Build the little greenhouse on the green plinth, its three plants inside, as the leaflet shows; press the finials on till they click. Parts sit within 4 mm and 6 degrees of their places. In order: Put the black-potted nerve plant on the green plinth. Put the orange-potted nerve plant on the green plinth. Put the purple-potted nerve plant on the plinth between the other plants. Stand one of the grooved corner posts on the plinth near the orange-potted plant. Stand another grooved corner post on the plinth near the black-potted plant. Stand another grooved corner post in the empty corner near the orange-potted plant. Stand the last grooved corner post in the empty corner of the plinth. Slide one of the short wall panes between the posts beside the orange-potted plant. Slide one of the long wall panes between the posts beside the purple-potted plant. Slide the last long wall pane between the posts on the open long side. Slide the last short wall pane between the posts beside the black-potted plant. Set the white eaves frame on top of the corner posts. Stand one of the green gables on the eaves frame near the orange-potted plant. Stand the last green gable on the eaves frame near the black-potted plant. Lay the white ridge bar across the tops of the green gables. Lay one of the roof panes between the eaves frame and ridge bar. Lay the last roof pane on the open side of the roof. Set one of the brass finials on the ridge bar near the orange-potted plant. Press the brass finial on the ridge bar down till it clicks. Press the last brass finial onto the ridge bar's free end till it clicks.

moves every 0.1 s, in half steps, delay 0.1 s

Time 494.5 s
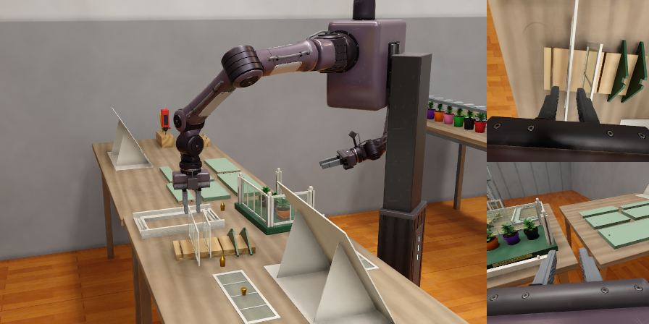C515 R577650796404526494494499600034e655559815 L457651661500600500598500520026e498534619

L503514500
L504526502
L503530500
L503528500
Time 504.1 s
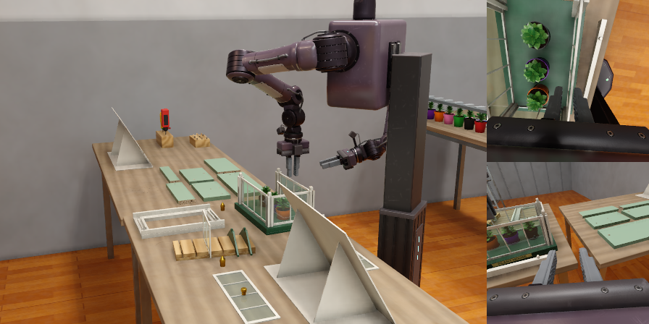C515 R577650796404526494494499600034e655559815 L543644744500600500593500537018e496540697

L435458429500502500504
L427470425
L426480423500502500500
L427488422500504500500e484474397
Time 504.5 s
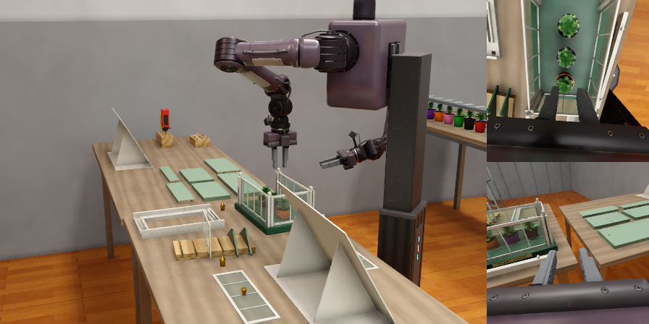C515 R577650796404526494494499600034e655559815 L526633727500600500593500536026e486529672

L426492423500506500500e494474400
L426496423498506501500e502480404
L427500422500506500500e510490398
L427504422500506500500e518510393
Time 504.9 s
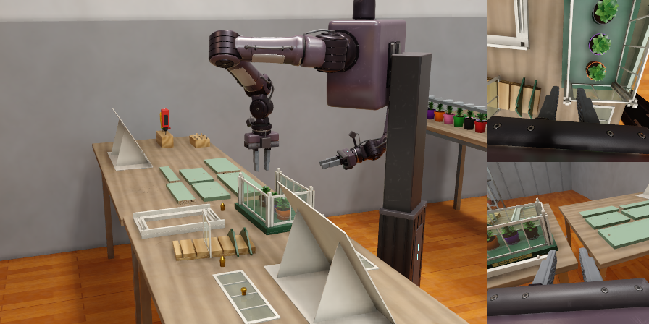C515 R577650796404526494494499600034e655559815 L512632713500600500595500533026e486525655

L426508420500506500500e523516403
L428510419498508501500e529518409
L428512419498508501500e532514422
L431516419500506500500e532510432
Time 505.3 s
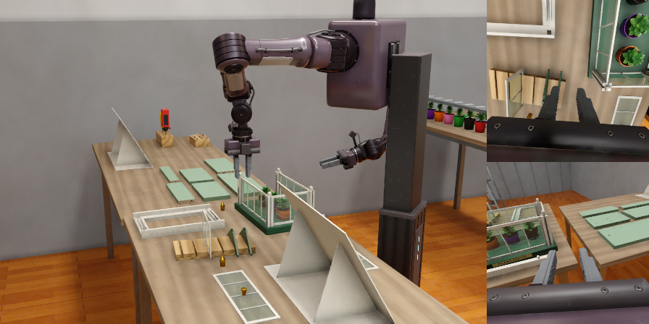C515 R577650796404526494494499600034e655559815 L495634696500600500596500528026e491527632

L431518424500506500500e533514441
L435524422498508501500
L439528424498506501500
L445530429501504502500
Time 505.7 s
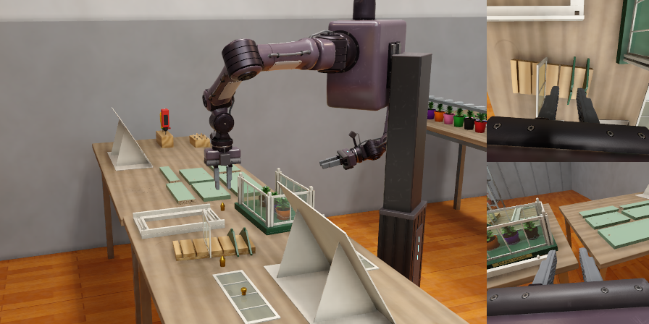C515 R577650796404526494494499600034e655559815 L479638678501600500597499523026e498530618

L456534440501504502500
L468536454
L480534470
L493528488
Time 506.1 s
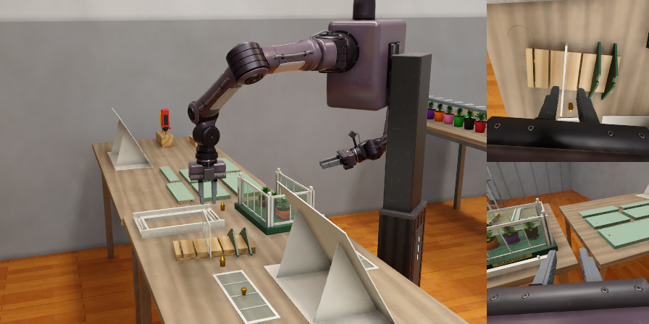C515 R577650796404526494494499600034e655559815 L469646665500600500598500520026e501532614

L500520497
hold
hold
L503498500
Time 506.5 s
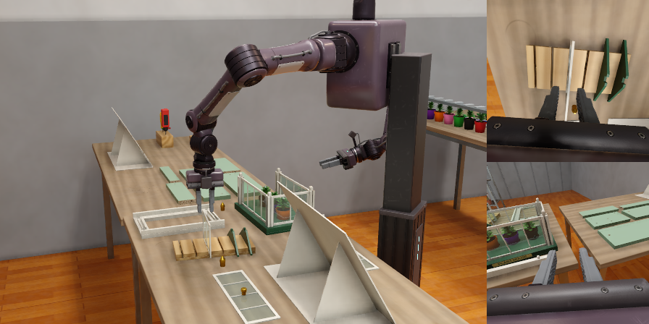C515 R577650796404526494494499600034e655559815 L468651663500600500598500520026e500533616

hold
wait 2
L503498500
L504498502
hold
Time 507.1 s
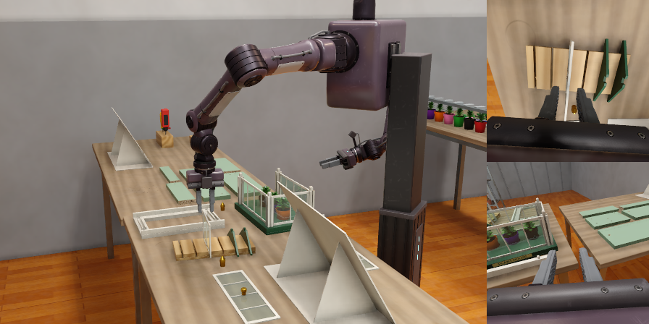C515 R577650796404526494494499600034e655559815 L468651664500600500598500520026e500534616

L502500499
hold
L502502499
L502514499
L501526502
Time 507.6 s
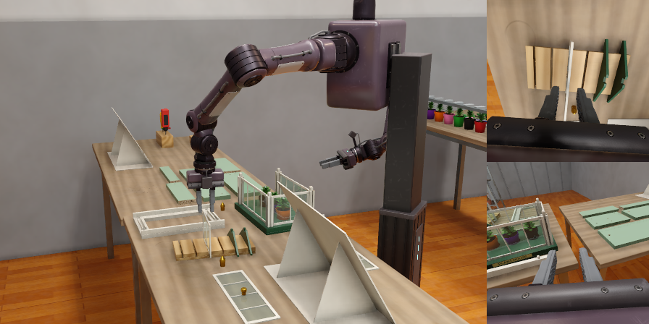C515 R577650796404526494494499600034e655559815 L468651664500600500598500520026e500534616

L501530502
L502528499
L503526498
L502524499
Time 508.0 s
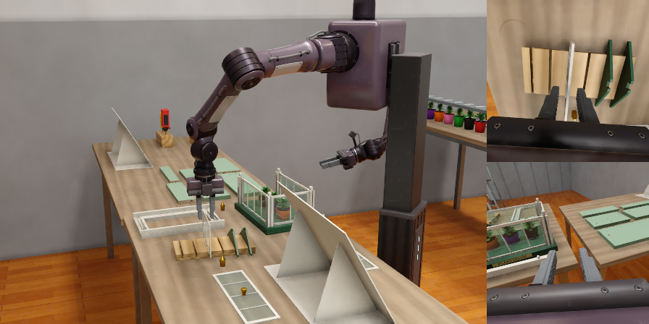C515 R577650796404526494494499600034e655559815 L468658664500600500598500520026e498537620

L502522499
L502516499
L502508499
hold
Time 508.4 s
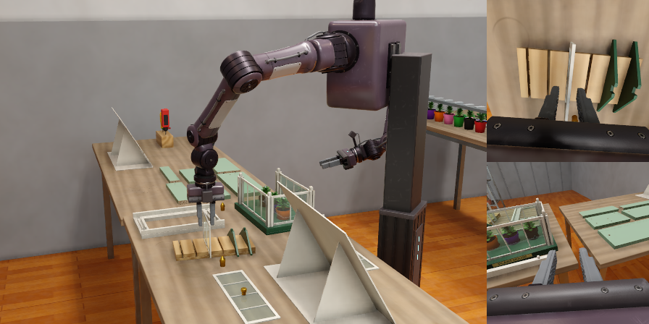C515 R577650796404526494494499600034e655559815 L468663664500600500598500520026e497539621

hold
L502498499500500500474
hold
hold
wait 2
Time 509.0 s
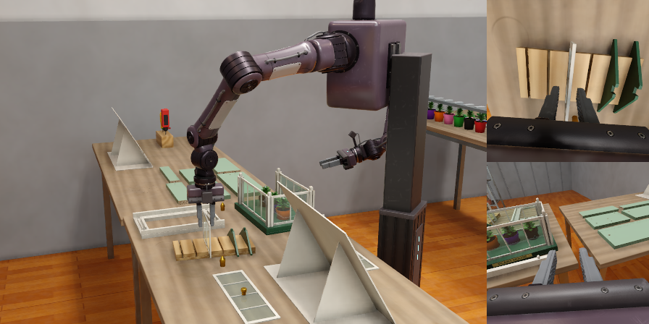C515 R577650796404526494494499600034e655559815 L468663664500600500598500520019e497539621

hold
L503496500
L503486500
L502476499
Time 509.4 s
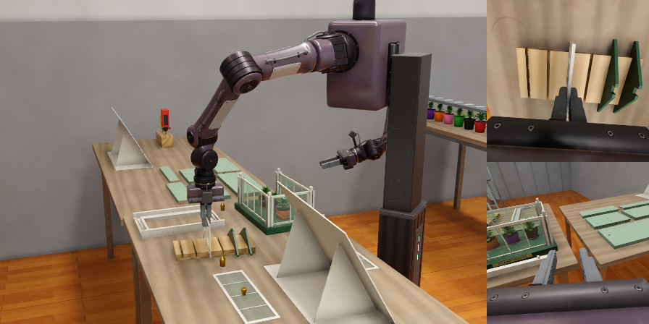C515 R577650796404526494494499600034e655559815 L468662664500600500598500520003e497538621

L502466499
L504454502500502500500
L509440516500506500500
L518432531499512498500
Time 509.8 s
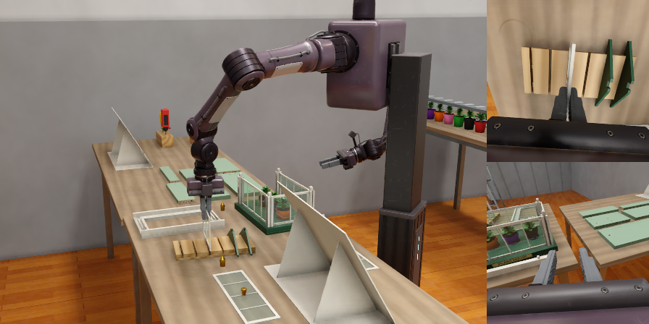C515 R577650796404526494494499600034e655559815 L468654664500600500598500519003e500535617

L526430553499524498500
L533436572500532500500
L537446584500536500500
L540454588500538500500
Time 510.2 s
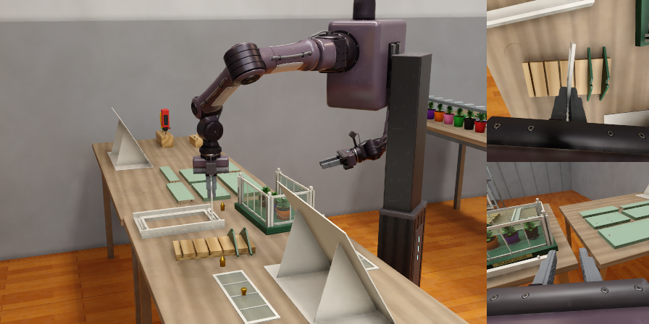C515 R577650796404526494494499600034e655559815 L474639678500600500600500499003e497531620

L538462589500538500500e465486561
L538466591500538500500e465488573
L539470593500538500500e467490579
L539474593502536499500e473490585
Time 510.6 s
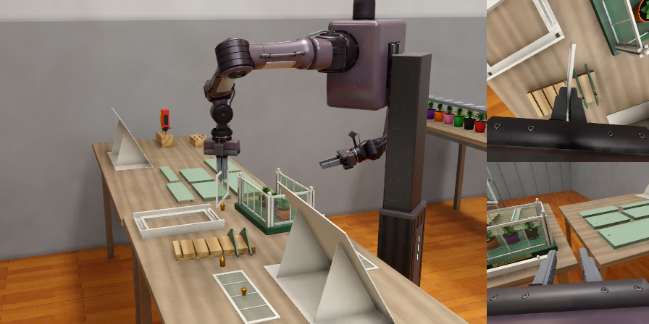C515 R577650796404526494494499600034e655559815 L481632695500600499596500473003e492529631

L539478593502536499500
L540480595500538500500
L540480595500538500500
L540482595502538499500
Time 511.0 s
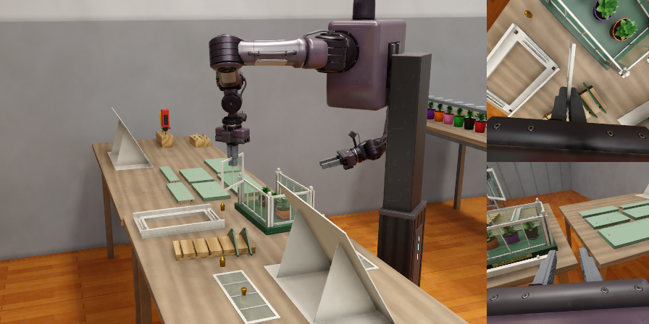C515 R577650796404526494494499600034e655559815 L490627717500600499585500447003e486528650

L541484592503536500500e504490599
L541486592501536502500
L541488592500538500500
L542490591502538499500
